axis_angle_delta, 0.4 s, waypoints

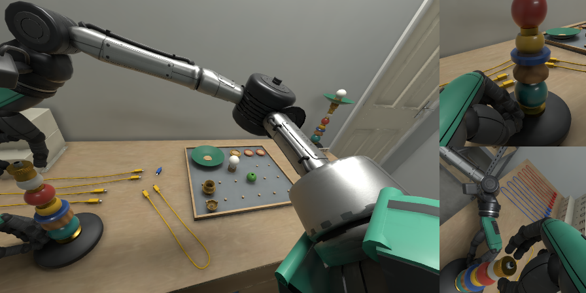R 526 44 254, 0 -1 -100, 29 96 -1, 34, tips 15 22 124, 23 71 125, 6 71 125, -10 41 64, -21 39 57. L 528 93 40, -20 -58 -79, -73 63 -27, 0, tips 14 -42 124, 22 -52 126, 4 -52 124, -12 -48 120, -28 -53 109. Base. Head -41 24. Camera 171 -61 474, 58 -60 -55, -64 -76 15

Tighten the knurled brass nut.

right position: 0.1 0.0 0.0; rotation: 0.05 0.10 0.99 4.0; gripper: 3.1; thumb: 0.0 0.2 0.0; index: 0.0 -0.2 0.0; middle: 0.1 -0.2 0.0; ring: 0.0 -0.1 0.2; little: 0.0 0.0 0.2
left position: -0.1 0.1 -0.7; rotation: 0.31 0.94 -0.11 0.8; thumb: 0.1 -0.3 -0.1; index: -0.1 0.3 -0.1; middle: 0.0 0.0 0.0; ring: -0.1 -0.4 0.2; little: 0.0 0.0 0.0
base: 0.0 0.0 0.0
